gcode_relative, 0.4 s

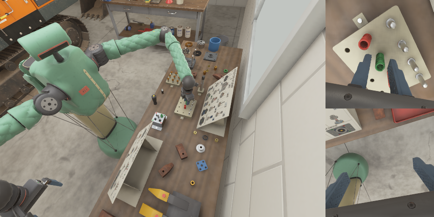R 507 -580 359, 0 0 -100, 0 -100 0, 110. L 785 267 67, 0 0 -100, 75 -67 0, 30. Base. Camera 968 -386 984, -30 48 -83, 90 42 -8

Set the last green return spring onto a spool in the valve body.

T2 G91 G1 X0.2 Y0.3 Z0.5 A0.0 B0.0 C0.0 S9.8
